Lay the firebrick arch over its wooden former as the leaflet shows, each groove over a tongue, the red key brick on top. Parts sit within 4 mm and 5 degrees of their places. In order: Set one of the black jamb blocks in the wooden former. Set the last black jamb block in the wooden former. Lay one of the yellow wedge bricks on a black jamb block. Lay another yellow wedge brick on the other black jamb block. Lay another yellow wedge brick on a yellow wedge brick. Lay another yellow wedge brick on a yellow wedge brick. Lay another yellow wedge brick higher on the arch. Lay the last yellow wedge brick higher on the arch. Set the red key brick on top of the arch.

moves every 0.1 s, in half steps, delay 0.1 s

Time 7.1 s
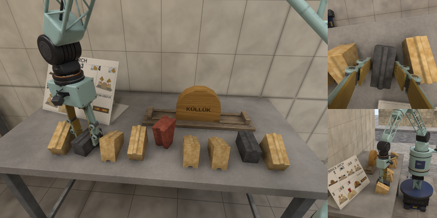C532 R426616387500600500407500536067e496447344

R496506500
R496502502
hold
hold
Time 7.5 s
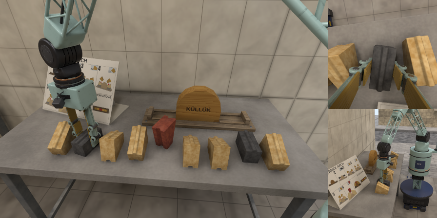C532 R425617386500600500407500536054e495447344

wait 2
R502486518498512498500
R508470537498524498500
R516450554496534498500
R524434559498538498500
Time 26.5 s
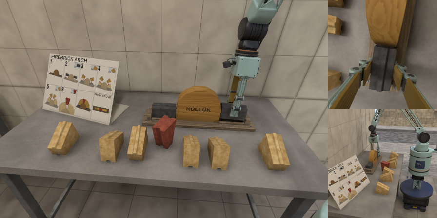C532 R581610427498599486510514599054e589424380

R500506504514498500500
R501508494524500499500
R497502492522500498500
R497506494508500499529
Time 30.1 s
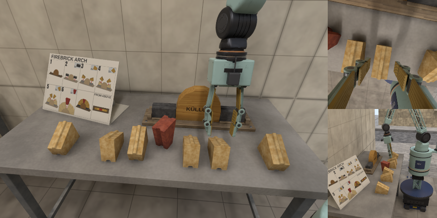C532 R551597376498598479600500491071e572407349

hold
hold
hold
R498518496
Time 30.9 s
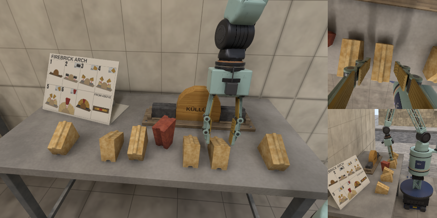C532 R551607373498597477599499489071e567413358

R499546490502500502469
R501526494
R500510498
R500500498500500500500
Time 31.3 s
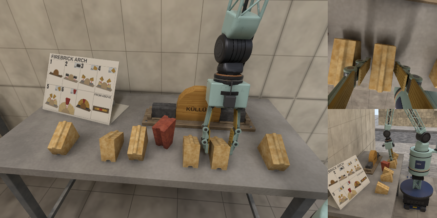C532 R551614372497597478599500489071e565417364

R500500500
hold
hold
hold
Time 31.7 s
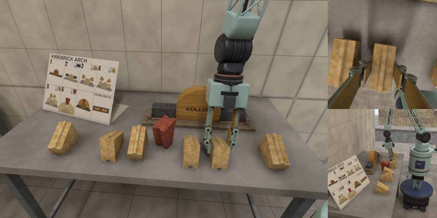C532 R551614372498597478599500489054e565417364

hold
R507486509502490500500
R516474518502478502500
R525462527504468502500
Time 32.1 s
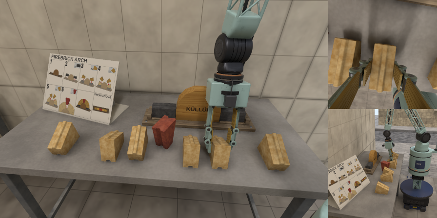C532 R552612373499598478600501497054e566416362

R530458536506462503500
R534458538506460501500
R536460542506460499500
R537462544504460498500
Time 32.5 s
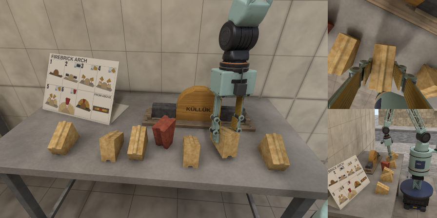C532 R559604380502598482597503524054e573411357

R541462549504458496500
R543462549504458496500
R541464551504460496500
R541464551504460496500
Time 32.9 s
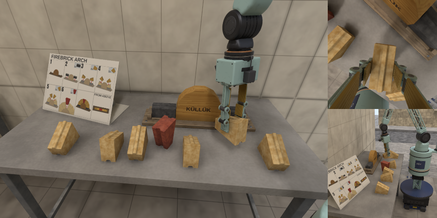C532 R567598390507599485586502551054e578408354

R540464553504458496500
R540466555504458496500
R538468554502458496500
R534470556501460494500
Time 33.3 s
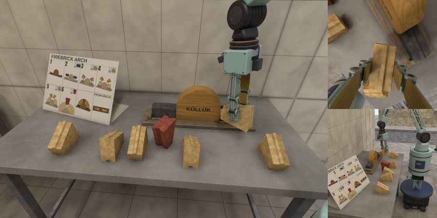C532 R576592401512599489567500574054e582407352

R532472556503460494500
R528478557503458494500
R524482559500458496500
R514488558499460494500
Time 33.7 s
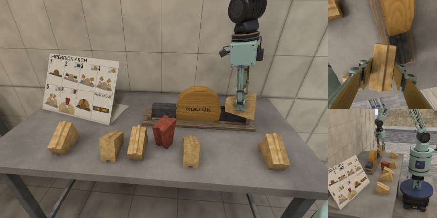C532 R581588411516598493546499589054e584407353

R508492557499460494500
R498498554501462494500
R493500549500466496500
R490502539500476498500
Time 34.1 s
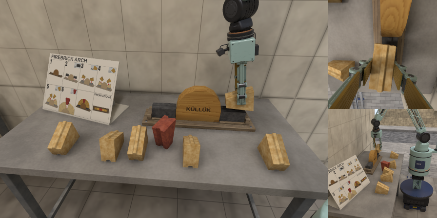C532 R582588423521598496517500599054e582410359

R491500527500484498500
hold
R496494504502496500500
R498496500
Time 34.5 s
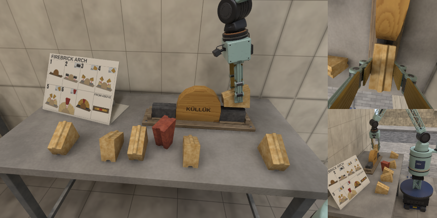C532 R581588427522597497510500599054e581412361

hold
hold
R496504500
R492514499
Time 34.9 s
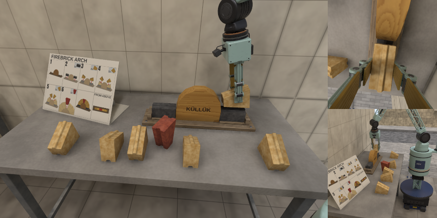C532 R581589427522598498509500600054e581412361

R490518499
R490516501
R492512501
R496510502
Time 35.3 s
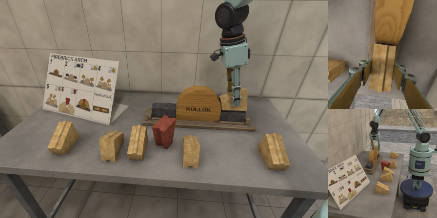C532 R579594427522597498509500600054e579414364

R496504500
R496508500500500500529
hold
hold
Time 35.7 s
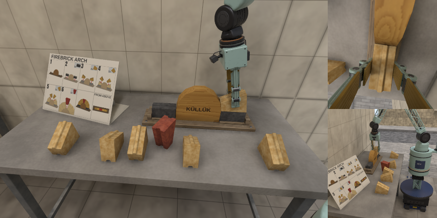C532 R579594427522597498510500599056e578414365

R500502500
hold
hold
hold
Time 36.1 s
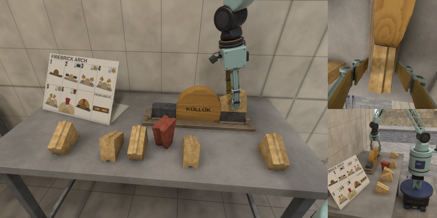C532 R579595427522598498510500600083e578415365

hold
R479484504504506502500
R457464505510514505500
R433444505515522508500
R420438499517526510500
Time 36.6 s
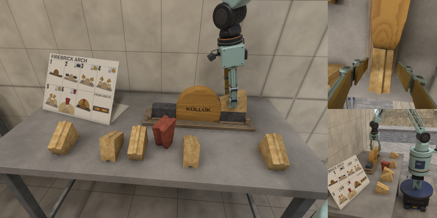C532 R573590428520598501516496599083e577411359

R409438484515530510500
R405440469515534512490
R402448459515536514500
R399458453513536513484
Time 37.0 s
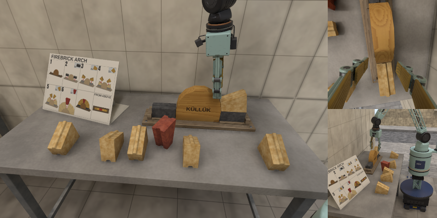C532 R554578424515598509538486591083e573404344

R395474448511536513500
R393486446508538515500
R395498444508538515500
R395508444506538515500
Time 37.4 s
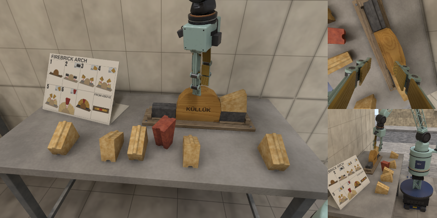C532 R533572414511598515562481576067e566402333

R393516444504538515500
R393518444504538515500
R393522444504538515500
R395524444504538515500
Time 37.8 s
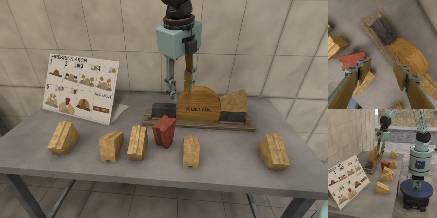C532 R511575403508598519582482555067e555403329

R395528444504538517500
R398532443502538516500
R400536441502538516500
R404540441502538514500
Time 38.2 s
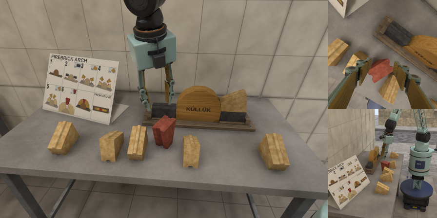C532 R493579393506598521594487532067e545406327

R412546440502538514500
R424552443500536514500
R453556451500530514500
R480554462501526512500
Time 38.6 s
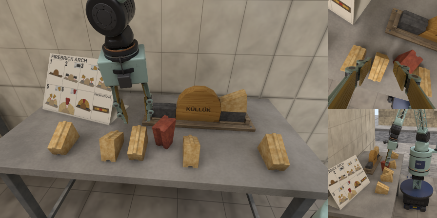C532 R473589380505597523600495502067e528413324

R509544475499518510500
R521528490497512506500
R523514496498506504500
hold
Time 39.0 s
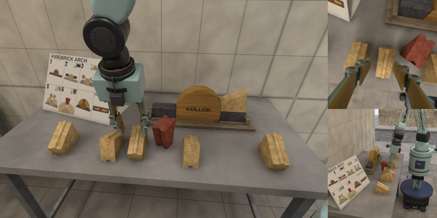C532 R475597376503597523599499489067e526415325

hold
hold
R500514504
R501528506
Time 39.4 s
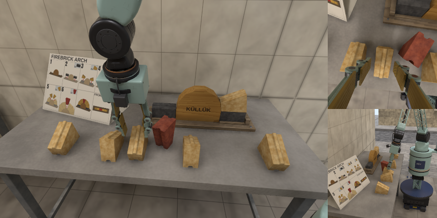C532 R475598376502597523599500489067e526415325

R501546510
R501552512
R501554512
R501546510
